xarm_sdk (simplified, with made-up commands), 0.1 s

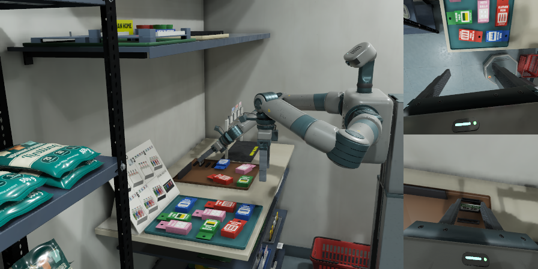R 866 -277 48, 76 -8 -64, -10 -100 0, 59. L 443 460 267, 0 0 -100, 0 -100 0, 128. Base. Camera 333 1854 788, 23 -94 -26, -97 -24 -2
right.set_servo_cartesian([865.9, -276.9, 47.6, 179.6, -49.8, -5.4])
right.set_gripper_position(394)
left.set_servo_cartesian([443.4, 460.0, 267.2, 179.9, 0.1, 0.1])
left.set_gripper_position(850)
base.move(0.0, 0.0, 0.0)

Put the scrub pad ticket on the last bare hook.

right.set_servo_cartesian([865.2, -276.9, 60.5, 179.6, -49.9, -5.4])
right.set_gripper_position(377)
left.set_servo_cartesian([443.3, 460.0, 267.3, 179.9, 0.1, 0.1])
base.move(0.0, 0.1, 0.0)
